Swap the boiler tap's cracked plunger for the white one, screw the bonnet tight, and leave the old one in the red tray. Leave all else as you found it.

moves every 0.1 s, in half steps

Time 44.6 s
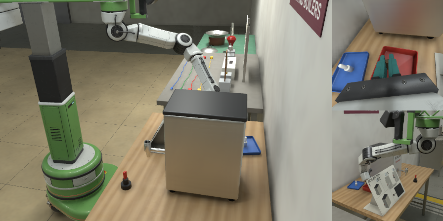C526 R553704581513556419401500484011e517604673

R500540500
R498530500
R500520500500500500526
hold
R500502500
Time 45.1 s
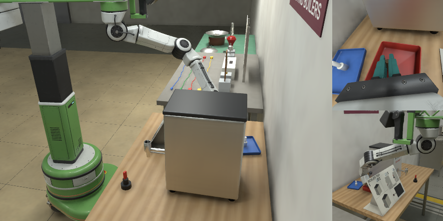C526 R553710581513556418401500484013e515611670

hold
hold
hold
hold
hold
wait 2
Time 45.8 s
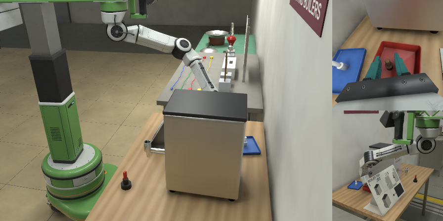C526 R553710581513556418401500484037e515611670

R499476506
R499450510502498500500
R504434501506490501500
R508434485509482505500
R516440466513470508500
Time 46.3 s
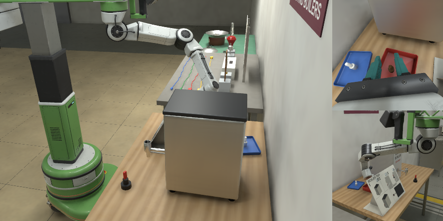C526 R555696580520561423403499474037e518598673

R520452453517462510500
R524458449515458508500
R529462454513454504500e504458435
R533466460512454502500e500470437
R536470463510454501500
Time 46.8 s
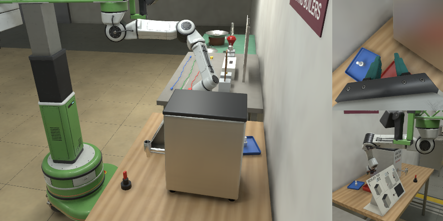C526 R563686568543571445422499438037e520584656

R539476473506452499500
R542480483503452496500
R546494496501454494500
R547502508499454490500
R547512524496454486500
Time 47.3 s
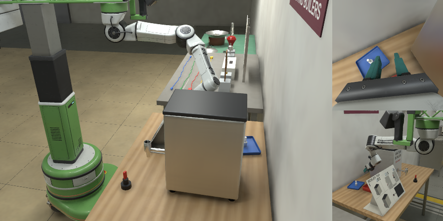C526 R574684566566569470456503410037e519588646

R541522541494454485500e490540483
R530536565494456483500
R518544578492460481500
R503544572492470485500
R495530557495480489500
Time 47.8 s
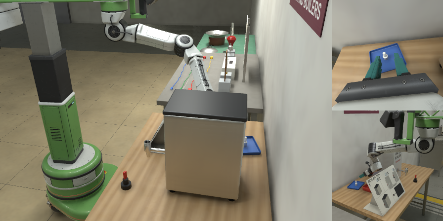C526 R580693583581557491489500401037e517601646

R494516531497490492500
R498506512500496496500
hold
hold
R520516498
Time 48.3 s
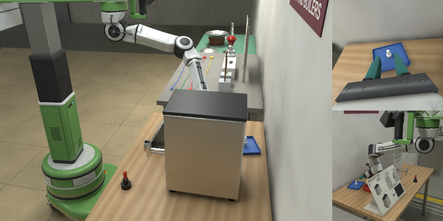C526 R579695586583555493492500400037e516603648

R540534497
R548542496
R548540496
R544536497
R538532495
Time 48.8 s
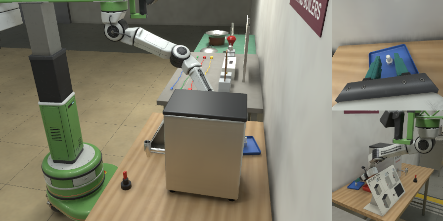C526 R592706585583555494492500400037e512613640

R534528496
R530524496
R518514498
R504504500
R500498500500500500500
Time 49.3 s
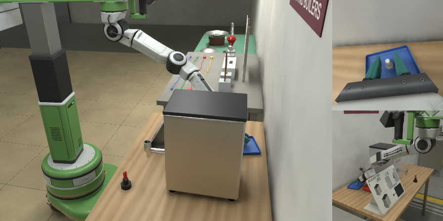C526 R597710585583555493492500400037e506620633

hold
hold
R500500500500500500462
hold
hold
hold
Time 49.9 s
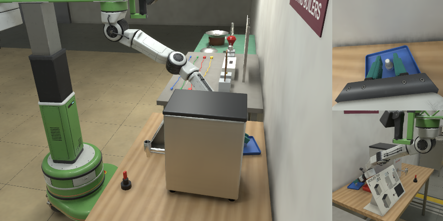C526 R597710585583555493492500400028e506620632

hold
hold
hold
hold
R500494500
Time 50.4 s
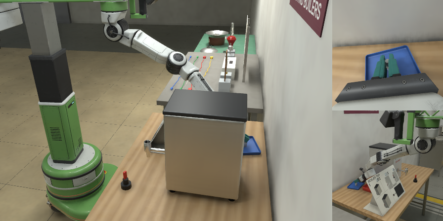C526 R597710585583555493492500400011e506620632

R500472500
R498444500e534448532
R487424496500502500500
R471414492
R454410490500504502500
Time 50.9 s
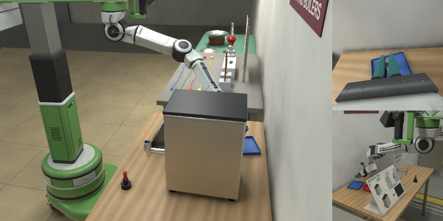C526 R593693583583555492491500400011e514606641

R440408487500506502500
R432410484500506500500e521418536
R425412483500506500500e515420522
R422416486500506500500
R420420488500508500500
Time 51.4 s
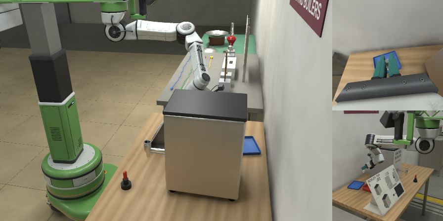C526 R574669580582555487484500401011e520585651

R416422486500508500500
R412426487502506500500
R410432489502506500500
R406434490500508500500e496446497
R404438490500508500500e495452493
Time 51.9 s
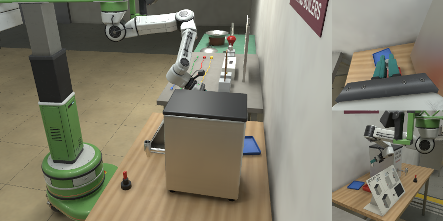C526 R550650577581555481477500403011e520570653

R402440490500508500500e492454483
R398444493500506500500
R396446493500506500500
R396448491500506500500
R400450492500506500500
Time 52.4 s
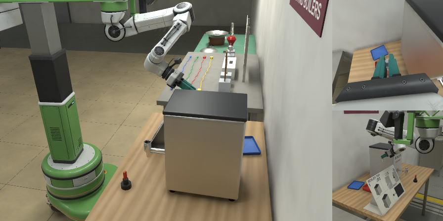C526 R523636575580555476471500404011e517560648

R415458495500506500500
R433470496500504500500
R461484497e491486473
Re497492488
hold
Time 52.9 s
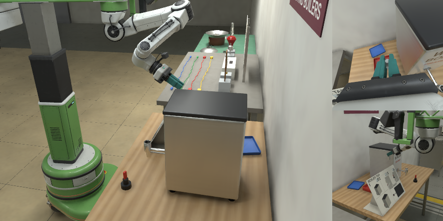C526 R511631575579555474469500405011e515556641

hold
hold
R500498500
B498499500
B493496498
B486492496
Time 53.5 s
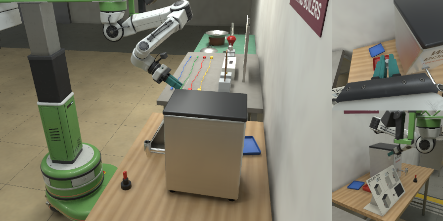C526 R509631573579555473468500405011e514557640

B478487494
B471483492
B465480490
B460478489
B456475488
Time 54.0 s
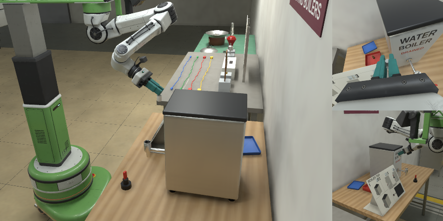C526 R485631559578555471465500406011e494557627

B453473487
B452473487
B452473487
B453474487
B456475488
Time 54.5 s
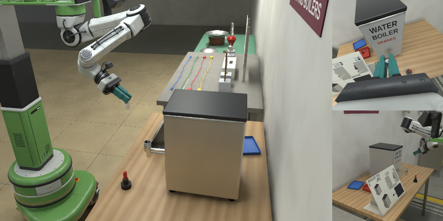C526 R450631541576555467460500408011e464557609

B461477489
B466480490
B471484492
B478488494
B486492496
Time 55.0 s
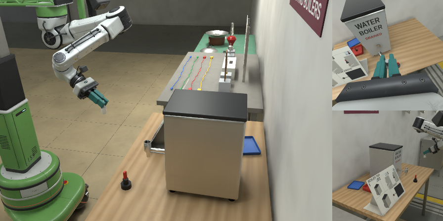C526 R429631531575555465457500410011e443557597

hold
hold
hold
hold
hold
hold
